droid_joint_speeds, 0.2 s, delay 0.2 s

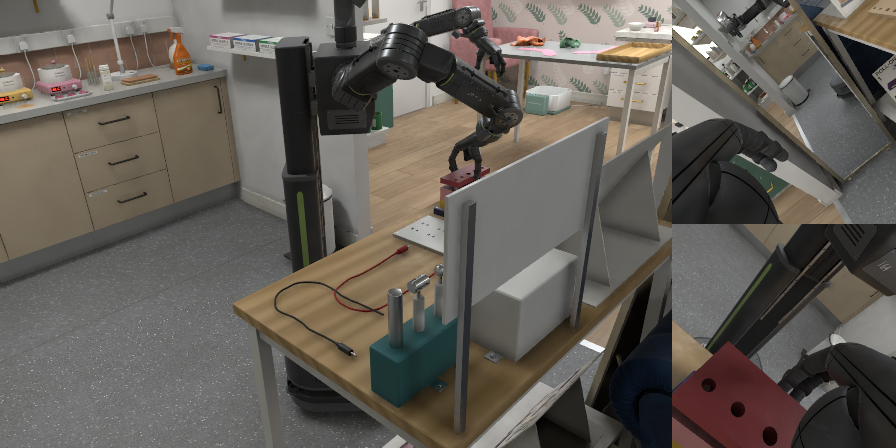R joints -31 123 6 105 147 -77 -129, 352 -349 962, 0 0 -100, -71 71 0, 50, tips 13 9 105, 20 71 105, 5 71 105, -8 36 47, -18 35 43. L joints 100 66 -83 103 101 -68 -6, 522 249 1090, 0 0 -100, -72 70 0, 77, tips 13 5 105, 20 -84 106, 5 -84 106, -8 -34 55, -18 -33 50. Torso joints 701. Base. Camera 103 -1738 1495, -6 90 -43, 100 4 -6

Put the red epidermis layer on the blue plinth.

[-0.08, -0.01, 0.03, -0.01, -0.02, 0.04, -0.01, 0.56, 0.000, 0.000, 0.000, 0.000, 0.000, 0.000, 0.000, 0.000, 0.000, 0.000, 0.000, 0.000, 0.000, 0.000, 0.000, 0.00, 0.00, 0.00, 0.00, 0.00, 0.00, 0.00, 0.05, 0.000, 0.000, 0.000, 0.000, 0.000, 0.000, 0.000, 0.000, 0.000, 0.000, 0.000, 0.000, 0.000, 0.000, 0.000, 0.000, 0.000, 0.000, 0.00]
